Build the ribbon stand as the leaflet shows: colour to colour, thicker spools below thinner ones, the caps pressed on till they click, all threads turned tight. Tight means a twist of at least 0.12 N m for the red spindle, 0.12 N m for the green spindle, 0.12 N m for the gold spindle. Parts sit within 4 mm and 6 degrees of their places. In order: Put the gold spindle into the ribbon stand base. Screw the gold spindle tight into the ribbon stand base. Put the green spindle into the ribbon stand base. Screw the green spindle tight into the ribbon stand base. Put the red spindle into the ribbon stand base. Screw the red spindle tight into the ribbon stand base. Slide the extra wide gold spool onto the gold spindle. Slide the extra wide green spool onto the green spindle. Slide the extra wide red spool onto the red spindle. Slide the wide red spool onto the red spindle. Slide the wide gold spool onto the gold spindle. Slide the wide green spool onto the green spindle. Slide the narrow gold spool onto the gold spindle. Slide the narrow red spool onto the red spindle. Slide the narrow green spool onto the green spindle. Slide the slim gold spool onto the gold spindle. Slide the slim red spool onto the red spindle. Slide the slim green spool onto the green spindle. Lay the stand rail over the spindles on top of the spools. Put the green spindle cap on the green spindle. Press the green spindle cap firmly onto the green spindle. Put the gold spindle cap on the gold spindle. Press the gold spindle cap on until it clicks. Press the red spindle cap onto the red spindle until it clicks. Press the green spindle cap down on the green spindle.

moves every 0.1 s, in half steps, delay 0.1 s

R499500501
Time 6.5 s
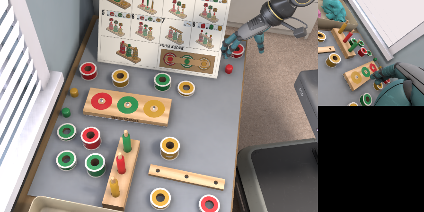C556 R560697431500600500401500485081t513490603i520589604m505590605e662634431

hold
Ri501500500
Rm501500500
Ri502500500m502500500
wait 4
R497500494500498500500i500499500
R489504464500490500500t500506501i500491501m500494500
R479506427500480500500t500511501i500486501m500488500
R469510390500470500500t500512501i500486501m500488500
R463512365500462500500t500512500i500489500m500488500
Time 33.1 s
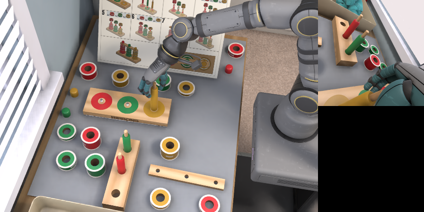C556 R501736426501600501424501435030t512518605i520561606m506561606e587658426

R500500503497360500500e414562569
R500500503497360500500
R501502504499362499500
R501500504499362499500
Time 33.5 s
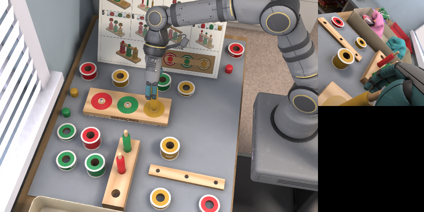C556 R501736426500600500495500400030t512518605i520561606m506561606e573669436

R500502503500370500500
R501502501501382499500
R501502501501410499500
hold
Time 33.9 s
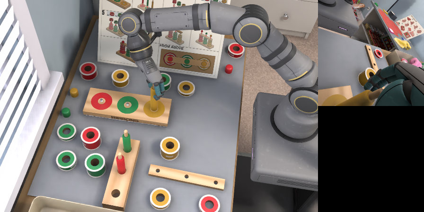C556 R501736427500600500559500419030t512518605i520561606m506561606e560681436

R500500500501478499500
hold
R500498500500498500500
hold
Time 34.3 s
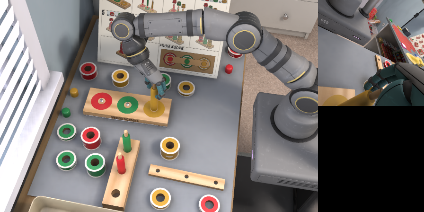C556 R501736427500600500567500426030t512518605i520561606m506561606e558683435

hold
Rt500504500i500497500m500496500
R499502501t500506500i500494500m500494500
hold
Rt500505500i500494500m500494500
R501500501t500504500i500495500m500495500
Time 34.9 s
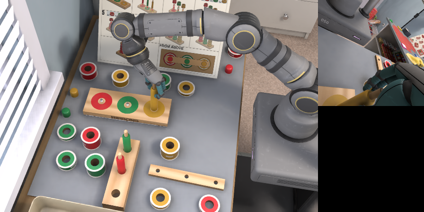C556 R501736427500600500567500426021t513523605i520556606m506556606e558684435

Rt500502500
Rt500504499i499497499m499497499
R501500501500506500500t501510497i499496498m499496497
R500500503500532500500t501514496i499494498m499494497
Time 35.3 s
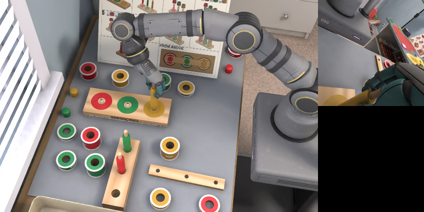C556 R501736427500600500567500426017t512524605i520553606m505553606e558683435

R500500500500562500500i499494498
R500498500500596500500t502514496i499493498m500493498
R500498500500618500500
R500498500500632500500
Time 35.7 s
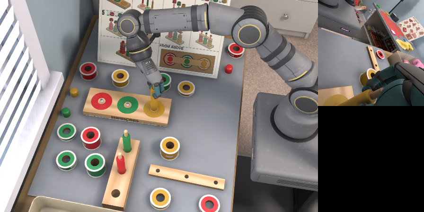C556 R501736427500600500536500407015t512525604i520553605m505552605e566675437

R500498500500638500500
R500498500499638501500
R500498500499638501500
R500498500500638500500
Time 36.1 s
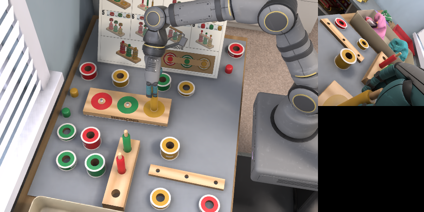C556 R501736427501600500460500408015t512525605i520552605m505551605e582662432

R500500500500636500500
R500498500500626500500
R501500501501614501500
R500500500501602501500
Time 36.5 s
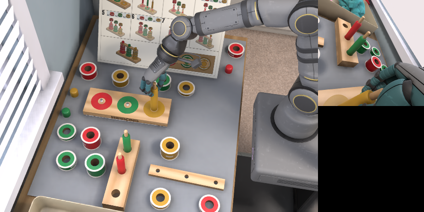C556 R501736427501600500408501462015t512525605i520552605m505552606e593655422

R500500500501590501500
R499498499501582501500
R499498499500576500500
R499500499500580500500
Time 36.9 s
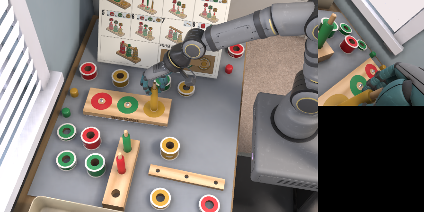C556 R501736427501600499400501508015t512526604i520553605m505552606e597654418

R499500499503586500500
R497498500503594500500
R496498501506608500500
R496498501504622502500t504513496i498492498m500492497
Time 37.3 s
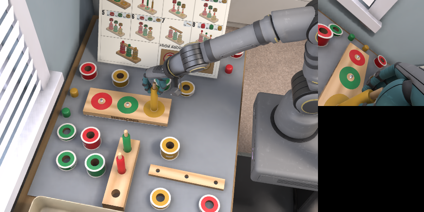C556 R502736427501600498419502559014t511526604i520553605m505553606e594655415

R496498501504632499500
R496498501504636499500
R497498500503638497500
R497498500503638497500
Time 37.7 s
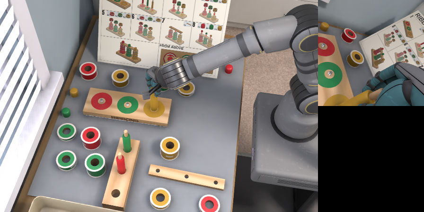C556 R501736427499600498471502596015t512525605i520552605m506552606e583659412

R497498500501638499500
R497498500501638499500t503513496i499494498m500494497
R497498500501628499500
R499498501502612496500
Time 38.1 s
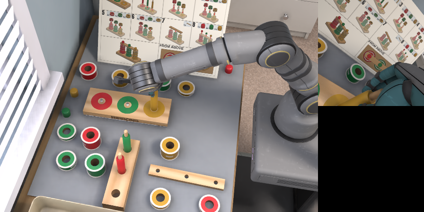C556 R501736427498600499557502582015t512525604i520552605m506552606e564672410

R499498501502578496500
Rt504514496i499493498m499493497
hold
R499498501500504500500
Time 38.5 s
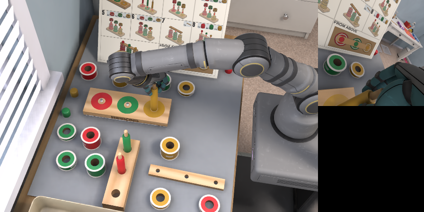C556 R501736427500600500586500551015t512525604i520553605m505552605e558679411

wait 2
Rt502508498i499495499m500496499
Rt500501500i500499500m500499500
Rt500499500i500501500m500501500
R500498503499494499500t500498500i500501500m500501500
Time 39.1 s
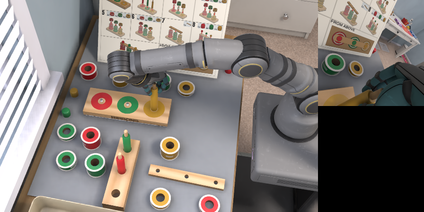C556 R501736427499600500586500551017t512524605i520554606m505553606e558679411

R501498501500470500500t500498500i500502500m500502500
R501498501500438500500t500498500i500503500m500503500
R500498500500404500500t501494499i500507499m500507499
R500498500500380500500t501495500i500505499
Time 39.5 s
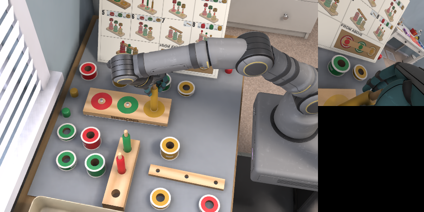C556 R501736427499600500574501567021t511522605i520556606m505556606e560677410

R500498500500368500500
R501498501500362500500i500501500m500501500
R501498501501362501500
R501498499501362501500
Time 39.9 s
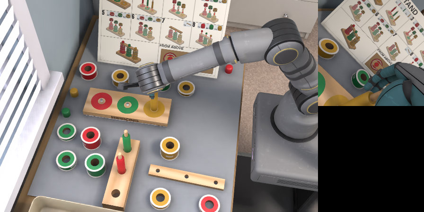C556 R501736427500600499499501600031t512518605i520561605m505561605e577662410

R501498499500362500500
R501498499500364500500
R501498501499374501500
R501500501499386501500
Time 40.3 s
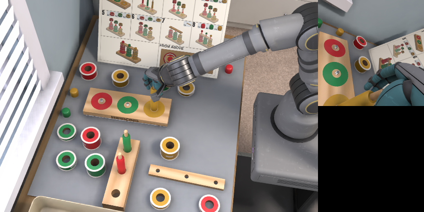C556 R501736427501600499429501571031t512518605i520561605m505561605e592655414

R499498501499398501500
R497498503499410501500
R497496506500418503500
R497498506500422503500
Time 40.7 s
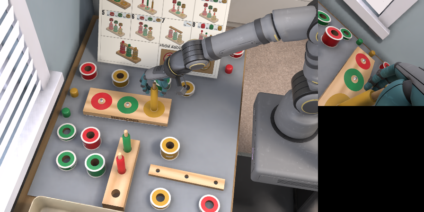C556 R502736426502600500404502528031t512518605i520561605m505561605e597654416

R497498506499420501500
R497498503499412501500
R496498501497404503500
R494496500497390503500
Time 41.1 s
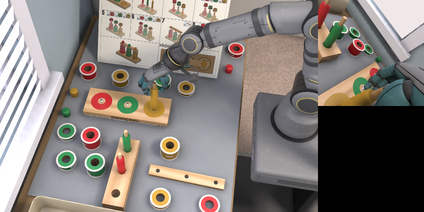C556 R502736427502600500403502476031t512518605i520561605m505561605e594655420

R496498498497376503500
R497498500497366503500
R499498501499362501500
R500500503499362501500
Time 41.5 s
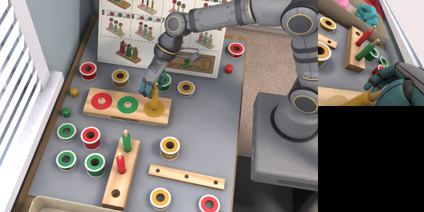C556 R501736426500600500444500417031t512518605i520561605m505561605e583660429

R501500504499362499500
R503502503499362499500
R501502501499362499500
R500502503500372500500
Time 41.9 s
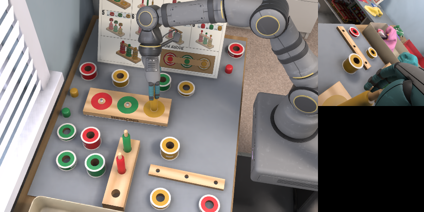C556 R501736427500600500520500402031t512518605i520561605m505561605e568673436

R500500503501388499500
R501500501501422499500
hold
R500500500501484499500
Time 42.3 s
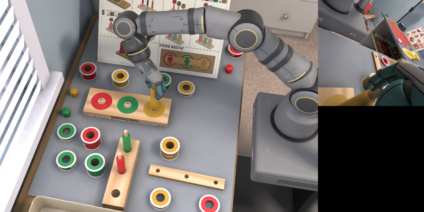C556 R501736427500600500565500424031t512518605i520561605m505561605e559682434

hold
hold
hold
R501500501t500506500i500496500m500496500
R500502500500498500500i500491500m500495500
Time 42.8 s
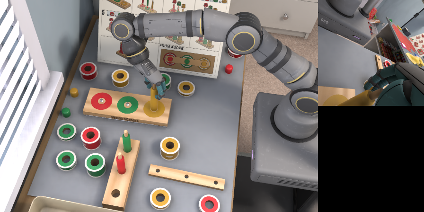C556 R501736427500600500567500425031t512518605i520561605m505561605e558683434

Rt500506500i500495500
Rt500505500i500495500m500495500
Rt500505500i500499500m500495500
Rt500501500m500497500
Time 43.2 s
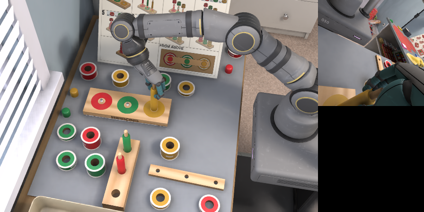C556 R501736427500600500567500426019t513524605i520554605m505555605e558683434

Rt501505498i499497499m500499499
R501500501500506500500t501511496i499495498m500498498
R501500501500532500500t501510497
R501500501500564500500m500497499
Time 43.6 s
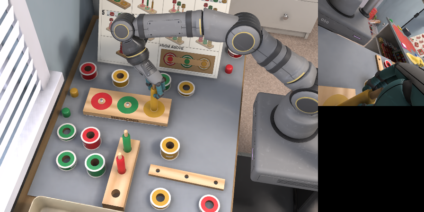C556 R501737427500600500566500425016t513525604i520554605m505553605e558683434

R500498500500596500500t501509498i499495499
R500498500499618501500t502510498
R500498500499632501500
R501498499499638501500
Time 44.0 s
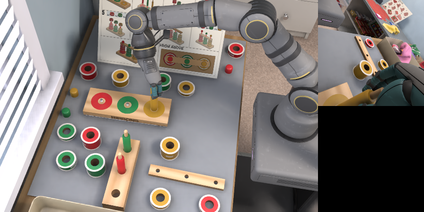C556 R501737427500600500509500400016t512525604i520553605m505553605e570671436

R500498500500638500500t502512497i499495499m500497499
R500498500500638500500t503514496i499494499
R500500500500638500500i499494498
R500500500500636500500m500497499
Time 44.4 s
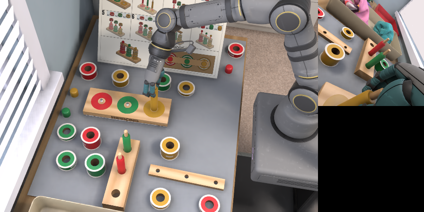C556 R501737427501600500435501424015t512525605i520553605m505552605e585659429

R500500500499626501500
R500500500501612501500
R500500500501600501500
R499498499501590501500
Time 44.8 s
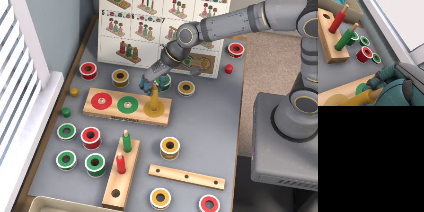C556 R502737427501600500401501483015t512526604i520553605m505553605e595655420

R499498499501582501500
R497498497500576500500
R497500497500578500500
R497500500501584501500i499492498m500495498
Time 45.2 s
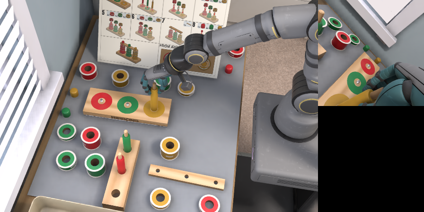C556 R502737427501600498404501529015t511526604i520554605m505554605e597654416

R496498501503592500500
R496498501504606502500
R496498501504620499500
R496498501504632499500
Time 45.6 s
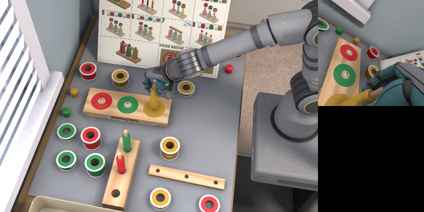C556 R502737427500600498429502570015t511526604i520554605m505554605e594655415

R496498501504636499500
R497498503504638499500
R499498501504638499500t505513496
R499498501503638497500
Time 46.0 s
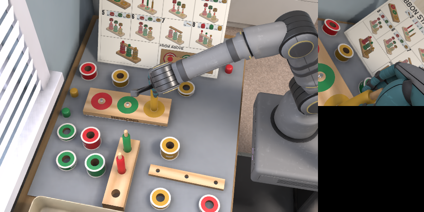C556 R501737427499600499498501600015t511525604i520553605m505553605e580660411

R499498501501638499500
R499498501500630497500
R499498501500616497500
R500498500500582497500
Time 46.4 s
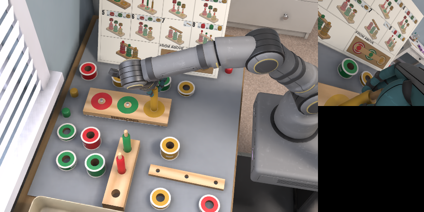C556 R501737427498600500574501567015t510526604i520552605m505554605e561675409

R500498500500546497500t508513496i499495498
hold
hold
hold
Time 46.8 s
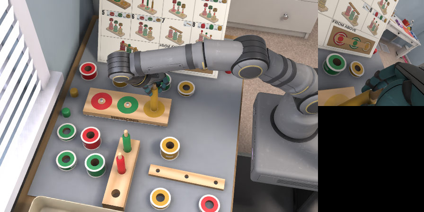C556 R501737427500600500586500551015t510527604i521553605m505554605e558679410

Rt510512496i498494498m499493497
R501498501
Rt506508498i498495499m500496499
R503498503500502500500t501502500i500498500m501500501
Rt499499500i501500500m501502501
Rt499499500i500501500m500503500
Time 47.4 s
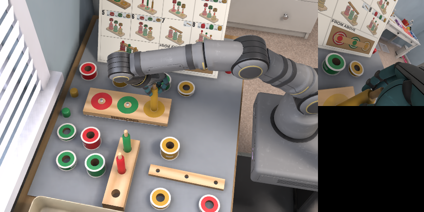C556 R501736426500600500586500551016t510525604i521554606m505553605e558679410

R501498504499496499500t500499500i500502500m500504500
R500498503492478494500t500498500i500503500m500504500
R498498504485456489500t501494500i500506500m500506500
R497500503481436482500t503493500i499505500m500503500
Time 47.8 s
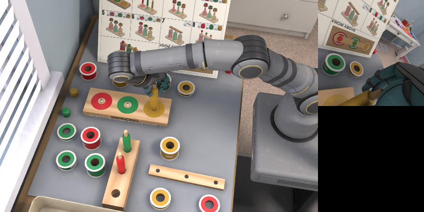C556 R501736427502600498583500556022t509523604i522556605m505558605e558679410

R496500504480424478500t503495500m500502500
R494500503478416474500t502498500
R494500503481414471500t501500500e507492505
R494500500486414470500
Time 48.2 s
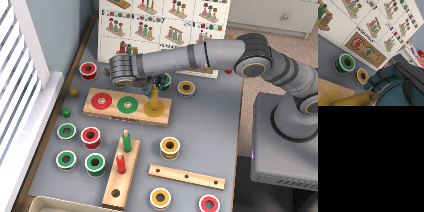C556 R501736427517598490552499586031t512517604i520560606m505560605e559677410

R493500498490414468500
R494500497494414467500
R496502496499414466500
R497502494503414465500
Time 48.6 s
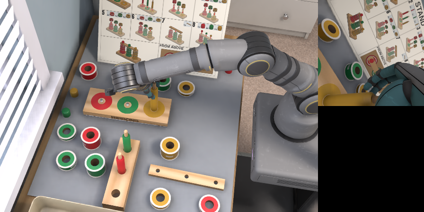C556 R501736427538592499504499600030t512518604i520560606m505560605e561676409

R497502494507414466500
R498502491510414466500
R499502490514414468500
R502502490518414470500
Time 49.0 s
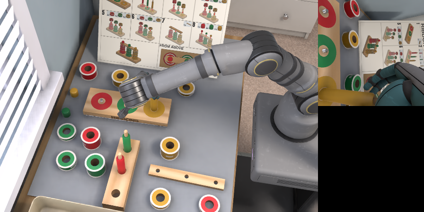C556 R501737426550584521462499592030t512518604i520560606m505560605e563673408

R503502492522414474500
R505504493525416477500
R506504492528416480500
R507504493529414484500
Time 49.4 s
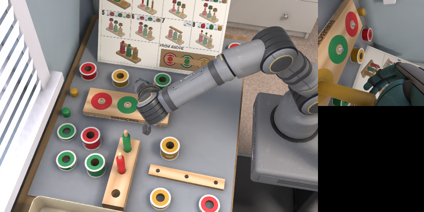C556 R501737426543572554422499563030t512518604i520560606m505560605e570667406

R510504493529416487500
R510504496527424491500
R510504496524438494500
R506502497516460496500
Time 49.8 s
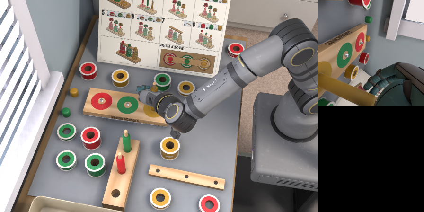C556 R501737426512556582401499515030t512518604i520560606m505560605e581660406

hold
hold
hold
hold
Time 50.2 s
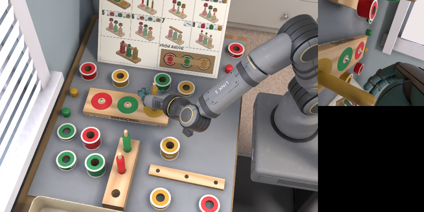C556 R501737425502551586400500502030t512518604i520560606m505560605e583659407

R500500503
hold
R500500506
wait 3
R499502501t501501500i500498500m500499500
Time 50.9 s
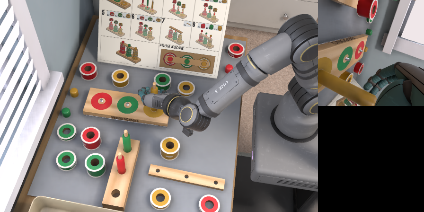C556 R501737426502551586400500502030t512518604i520560605m505560605e583659407

Rt501505500i500494500m500495500
R497502503
R499502501t500505500i500494500m500495500
Rt500504500i499494500m500495500
Rt500504500i499499500m500495500
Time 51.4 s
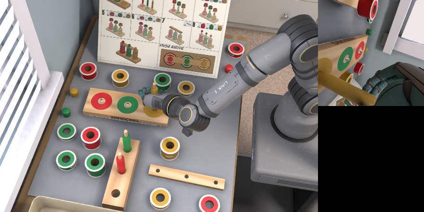C556 R501737426502551586400500502021t513522604i521555606m505556605e583660407

Rt499500500i499498499m500499500
Rt501510497i499493498m500496498
Rt502521492i498487495m499491495
R500500503500502500500t503529488i498483494m499486493
R497498503500514500500t503527489
R494498503500528500500
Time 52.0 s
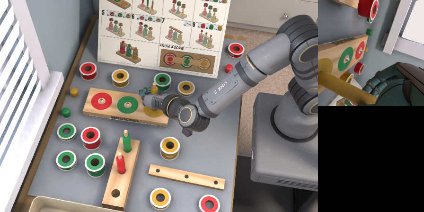C556 R501738426504551586400500504016t513525604i521553605m505553605e582660406

R494498503500538500500t503527488
R494500503500542500500
R494500503500544500500
R494500503500544500500
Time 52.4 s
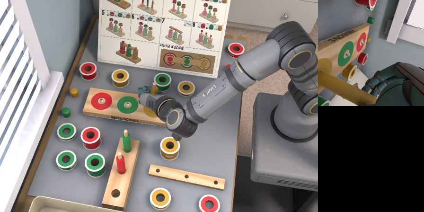C556 R501738426523552583404500527015t512524604i521552605m505552604e575664404

R494498503500544500500
R494498503500544500500t505529487m500489495
R497498503500544500500
R497498503499542499500
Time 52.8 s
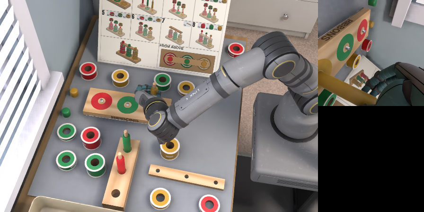C556 R500738426542552574413499550015t511524605i521551605m506551604e568670402

R499498501499530499500
hold
Rt507529487i497487495m499490496
hold
